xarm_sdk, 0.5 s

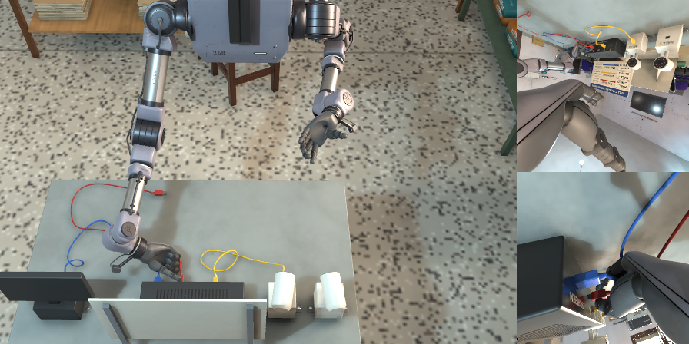R 616 -182 48, 60 80 -9, -49 27 -83, 2, tips 12 35 123, 22 59 125, 5 44 69, -12 42 61, -27 39 55. L 336 251 335, 86 10 50, -36 82 45, 96, tips 15 12 123, 26 -105 124, 5 -106 125, -16 -106 122, -40 -102 103. Base. Camera 1348 51 1605, -59 0 -81, -1 100 1
right.set_servo_cartesian([616.2, -181.7, 48.3, -96.5, 33.5, -40.6])
right.set_gripper_position(16)
right.move_thumb(12.4, 34.9, 123.5)
right.move_index(21.5, 59.3, 125.1)
right.move_middle(5.0, 44.2, 68.5)
right.move_ring(-11.6, 41.5, 60.6)
right.move_little(-27.3, 38.6, 55.2)
left.set_servo_cartesian([336.5, 251.2, 335.4, 42.4, 47.7, 57.8])
left.set_gripper_position(850)
left.move_thumb(15.1, 12.0, 123.1)
left.move_index(25.9, -105.4, 124.4)
left.move_middle(5.0, -106.2, 125.3)
left.move_ring(-16.1, -106.3, 121.7)
left.move_little(-39.7, -102.1, 103.2)
base.move(0.0, 0.0, 0.0)

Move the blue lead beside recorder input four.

right.set_servo_cartesian([589.0, -176.6, 52.1, -98.5, 23.3, -40.1])
right.set_gripper_position(99)
right.move_thumb(15.5, 28.0, 124.0)
right.move_index(22.1, 64.7, 125.1)
right.move_middle(5.0, 44.2, 73.6)
right.move_ring(-11.4, 40.3, 68.1)
right.move_little(-27.3, 37.5, 59.2)
left.set_servo_cartesian([336.4, 251.3, 335.0, 42.5, 47.7, 57.8])
left.move_thumb(15.0, 12.0, 123.1)
base.move(-0.2, 0.1, 0.0)
